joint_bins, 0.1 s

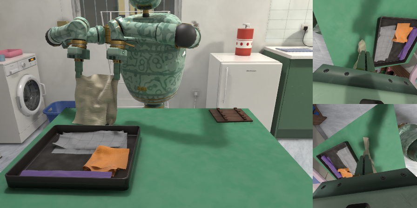R joints 98 37 -77 113 122 -118 12, 490 -134 217, 22 4 -97, -95 -20 -22, 2. L joints 106 20 -85 111 125 -120 53, 452 45 218, 23 5 -97, 95 21 23, 2. Torso joints 282. Base. Camera 1291 643 479, -84 -41 -36, -44 90 -1

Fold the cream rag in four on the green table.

134 123 127 127 131 127 136 0 129 136 132 131 132 124 121 0 128 128 128 128
